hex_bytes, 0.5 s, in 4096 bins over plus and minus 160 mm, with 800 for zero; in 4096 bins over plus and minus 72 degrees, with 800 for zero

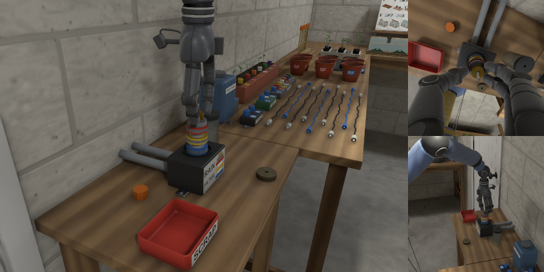R -11 226 608, 0 100 4, 20 -4 98, 32, tips 0 -28 176, 15 27 178, -15 27 178. Camera 398, 1 42 91, 100 -2 0

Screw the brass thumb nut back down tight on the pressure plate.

7DF8117FA7F98322ECC8F800800800800800800800800800
